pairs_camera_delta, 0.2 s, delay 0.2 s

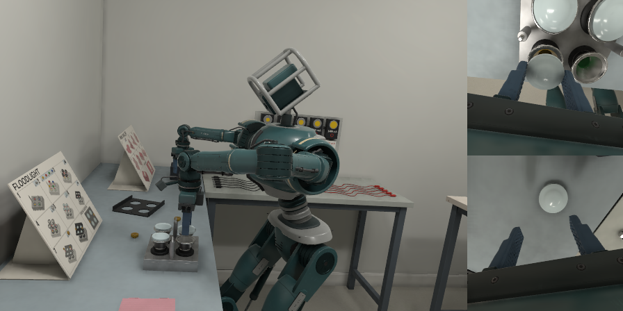R -271 77 1952, -9 98 18, 75 -5 66, 68. L -143 218 1142, -9 97 21, -1 -21 98, 51. Base. Camera 574, 9 -98 -20

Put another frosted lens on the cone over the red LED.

R: position x=-1 y=-6 z=+25 rotation rx=+0.6 ry=+0.0 rz=+0.5 | L: position x=+0 y=+0 z=+0 grip=-10 | base forward=+0 left=+0 turn_left=+0.0
